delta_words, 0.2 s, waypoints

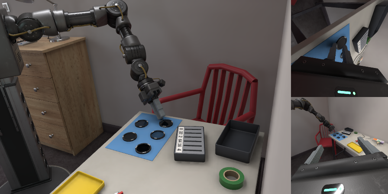R -630 193 502, 93 12 34, 36 -25 -90, 110. L 14 453 807, 35 72 -60, 36 -69 -63, 20. Camera 1260, -4 42 91, 99 10 0

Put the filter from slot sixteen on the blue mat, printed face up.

R right 0 L left 15 up 52 away 28 tipaway 0
